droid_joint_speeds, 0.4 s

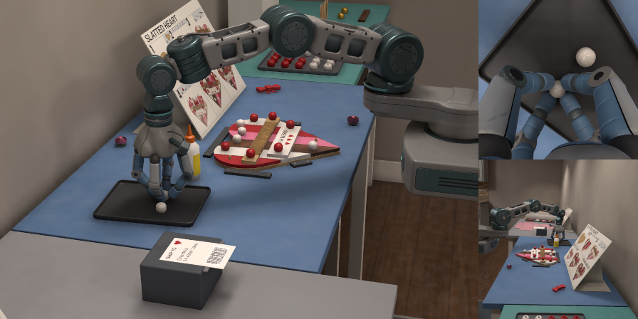R joints 5 -41 66 43 0 71 30, 659 300 24, 0 0 -100, 99 11 0, 17, tips 0 -20 156, 18 0 156, 0 16 155, -17 0 156. Torso joints 580. Base. Camera 83 1707 783, 25 -88 -41, -96 -27 -1

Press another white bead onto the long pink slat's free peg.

[0.00, 0.00, -0.02, 0.00, 0.00, 0.02, 0.00, 0.99, 0.000, 0.000, 0.000, 0.000, 0.000, 0.000, 0.000, 0.000, 0.000, 0.000, 0.000, 0.000, 0.000, 0.000, 0.000, 0.000]
